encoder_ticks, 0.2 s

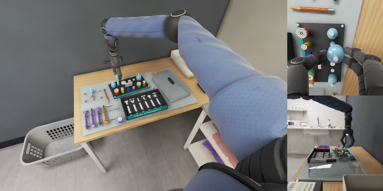R joints 91 20 -105 59 -77 7 130, 977 -172 105, 1 -1 -100, 100 1 1, 40, tips 0 -32 176, 15 31 178, -15 30 179. Torso joints 712. Camera 133 -34 767, 63 -26 -73, -38 -93 0
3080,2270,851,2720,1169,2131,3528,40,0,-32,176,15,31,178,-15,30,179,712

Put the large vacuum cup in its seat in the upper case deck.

3099,2290,799,2752,1203,2161,3736,26,0,-26,175,15,26,177,-15,25,177,711
